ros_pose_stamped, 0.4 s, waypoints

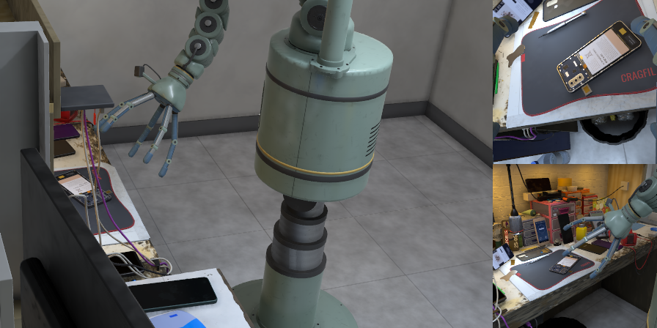R 381 259 108, 27 65 -71, -28 -65 -71, 182, tips 0 -100 191, 95 -31 192, 59 81 192, -59 81 192, -95 -31 192. Camera -436 1773 1050, 28 -83 -49, -92 -38 11
pose: {position: {x: 0.3811, y: 0.2594, z: 0.1081}, orientation: {x: -0.904, y: 0.187, z: -0.074, w: 0.376}}
gripper: {position: 0.1823}
thumb: {thumb_x: 0.0000, thumb_y: -0.1005, thumb_z: 0.1911}
index: {index_x: 0.0954, index_y: -0.0310, index_z: 0.1917}
middle: {middle_x: 0.0589, middle_y: 0.0811, middle_z: 0.1915}
ring: {ring_x: -0.0589, ring_y: 0.0811, ring_z: 0.1915}
little: {little_x: -0.0950, little_y: -0.0309, little_z: 0.1918}

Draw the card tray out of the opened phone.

finished: true
